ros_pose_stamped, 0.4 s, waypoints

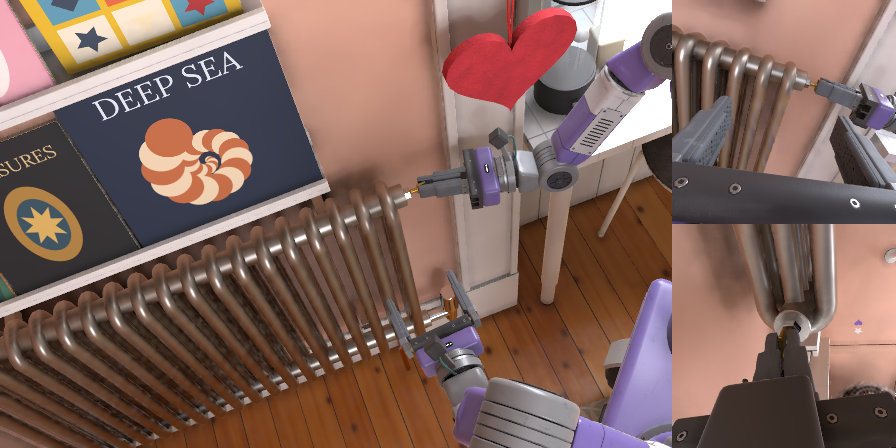R 547 -172 843, 86 51 -1, -51 86 0, 7. L 462 28 870, 72 -69 -8, -68 -72 10, 94. Camera 178 442 1972, 37 -37 -85, -88 -44 -18
right_pose: {position: {x: 0.5470, y: -0.1721, z: 0.8429}, orientation: {x: -0.189, y: 0.684, z: 0.188, w: 0.679}}
right_gripper: {position: 0.0071}
left_pose: {position: {x: 0.4622, y: 0.0283, z: 0.8703}, orientation: {x: 0.696, y: -0.239, z: 0.614, w: 0.284}}
left_gripper: {position: 0.0940}

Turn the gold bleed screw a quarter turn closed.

right_pose: {position: {x: 0.5463, y: -0.1711, z: 0.8437}, orientation: {x: -0.182, y: 0.683, z: 0.188, w: 0.682}}
right_gripper: {position: 0.0213}
left_pose: {position: {x: 0.4618, y: 0.0286, z: 0.8705}, orientation: {x: 0.696, y: -0.239, z: 0.615, w: 0.284}}
